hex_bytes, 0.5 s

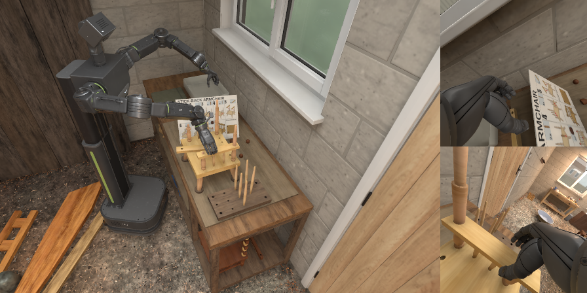R -24 933 997, 17 98 9, 44 0 -90, 52, tips 13 7 105, 18 72 105, 3 71 106, -10 71 102, -23 73 92. L -32 885 1559, 4 98 -21, -79 -10 -60, 52, tips 13 -7 104, 17 -72 105, 3 -72 105, -10 -72 102, -23 -74 92. Base. Camera 1243, 1 68 73, 100 -2 0

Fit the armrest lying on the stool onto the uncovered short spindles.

A2F5535E98008008005B98008008008008008008008008008008008008008008007F97F980180080080059F800800800800800800800800800800800800800800800800800800
